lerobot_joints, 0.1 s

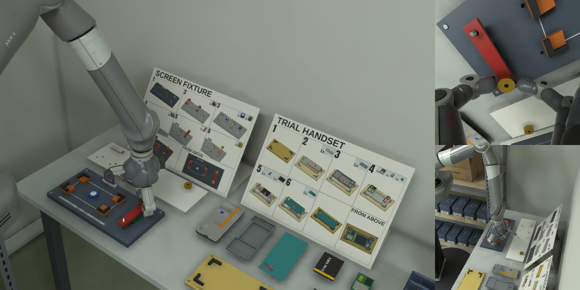R joints -5 59 -31 112 57 34 -124, 502 -178 48, 0 0 -100, 75 66 0, 29, tips 0 -28 158, 30 121 160, 0 25 160, -30 124 157. Torso joints 906. Base. Camera -378 -623 964, 79 21 -58, 31 -95 8
{"j1.pos": -5.5, "j2.pos": 59.4, "j3.pos": -31.3, "j4.pos": 111.6, "j5.pos": 57.2, "j6.pos": 33.8, "j7.pos": -124.5, "grip.pos": 19, "thumb_x.pos": 0.0, "thumb_y.pos": -27.7, "thumb_z.pos": 157.8, "index_x.pos": 30.3, "index_y.pos": 121.0, "index_z.pos": 160.3, "middle_x.pos": 0.0, "middle_y.pos": 24.6, "middle_z.pos": 160.3, "ring_x.pos": -30.3, "ring_y.pos": 124.3, "ring_z.pos": 157.0, "t1.pos": 905.7, "forward.pos": 0.0, "left.pos": 0.0, "turn_left.pos": 0.0}

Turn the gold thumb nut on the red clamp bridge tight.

{"j1.pos": -5.5, "j2.pos": 59.4, "j3.pos": -31.4, "j4.pos": 111.6, "j5.pos": 57.3, "j6.pos": 33.9, "j7.pos": -124.2, "grip.pos": 14, "thumb_x.pos": 0.0, "thumb_y.pos": -22.7, "thumb_z.pos": 157.8, "index_x.pos": 30.3, "index_y.pos": 124.8, "index_z.pos": 156.4, "middle_x.pos": 0.0, "middle_y.pos": 19.6, "middle_z.pos": 160.3, "ring_x.pos": -30.3, "ring_y.pos": 124.5, "ring_z.pos": 156.8, "t1.pos": 905.7, "forward.pos": 0.0, "left.pos": 0.0, "turn_left.pos": 0.0}
